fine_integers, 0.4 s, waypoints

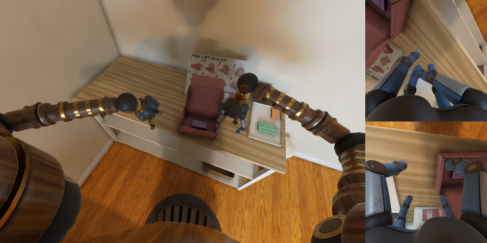R 611 -189 932, 0 0 -100, 80 60 0, 132, tips 0 -76 179, 76 0 179, 0 76 179, -76 0 179. L 616 248 947, 55 -14 -83, -80 19 -56, 0, tips 0 -28 160, 32 -5 189, -1 -36 190, -25 -4 188. Base. Head 8 55. Camera 108 11 1609, 57 8 -82, 14 -99 0
61098,-18923,93183,-13996,-28110,-68,13231,0,-7577,17869,7609,16,17913,-41,7614,17924,-7587,-12,17894,61615,24806,94714,-16720,21206,-6579,0,0,-2784,16030,3177,-488,18921,-127,-3599,19006,-2470,-392,18837,0,0,0,1398,9585

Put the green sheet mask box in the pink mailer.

64890,-32921,92451,-14335,-27964,26,13294,0,-7603,17869,7649,16,17913,-42,7657,17924,-7629,-12,17894,61631,24755,94721,-16719,21202,-6562,0,0,-2884,15935,3200,-495,18927,-127,-3437,18930,-3267,-430,18979,2,13,-2,1426,9585
